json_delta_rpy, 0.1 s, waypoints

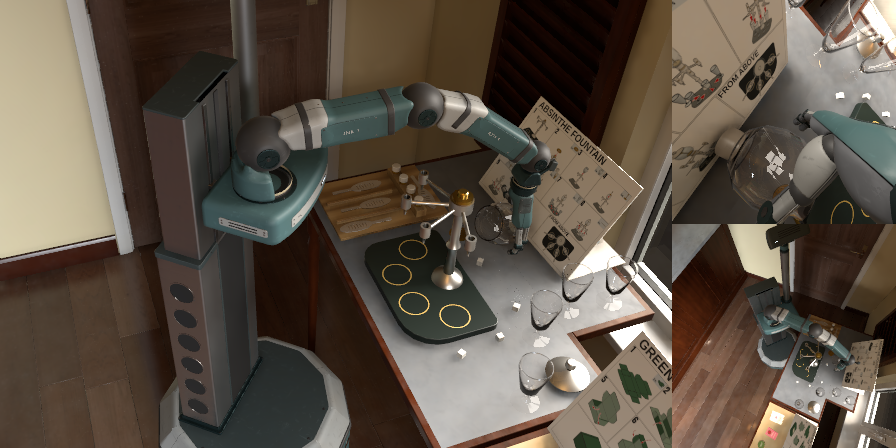R 559 396 79, -41 44 -79, 41 -69 -60, 96, tips 15 -36 106, 21 130 107, 4 130 108. Base. Camera 627 -1175 1415, -24 70 -67, 94 35 4

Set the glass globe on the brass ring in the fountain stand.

{"arm": {"position": {"x": -6.8, "y": 7.4, "z": -12.0}, "rotation": {"roll": 0.0, "pitch": -0.4, "yaw": 1.0}, "index": {"index_x": 0.0, "index_y": 0.3, "index_z": -0.4}, "middle": {"middle_x": 0.0, "middle_y": 0.1, "middle_z": 0.0}}, "base": {"forward": 1.2, "left": 0.0, "turn_left": 0.0}}
